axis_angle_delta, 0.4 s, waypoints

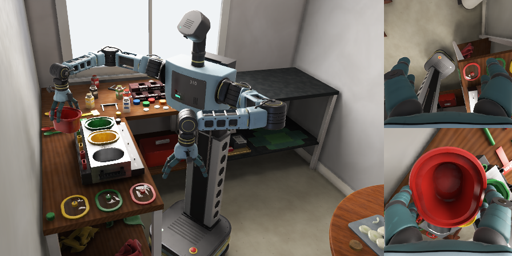R 439 -504 226, 0 -1 -100, -97 -26 0, 112, tips 19 -71 128, 19 71 128, -19 72 127, -19 -71 128. L 448 250 252, -1 0 -100, 70 -71 -1, 112, tips 19 76 126, 19 -75 126, -19 -75 126, -19 75 126. Base. Camera 1259 835 1013, -71 -50 -49, -60 80 6

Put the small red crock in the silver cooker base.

right position: -0.9 12.0 0.1; rotation: 0.03 0.00 1.00 22.5; gripper: 11.1; thumb: 0.0 1.5 0.5; index: 0.0 -2.4 0.7; middle: 0.0 -2.5 0.7; ring: 0.0 2.4 0.7
left position: 0.0 0.0 0.0; rotation: -0.68 -0.73 -0.06 0.1; index: 0.0 0.0 0.0; middle: 0.0 0.0 -0.1; ring: 0.0 0.0 0.0
base: 0.0 0.0 0.0
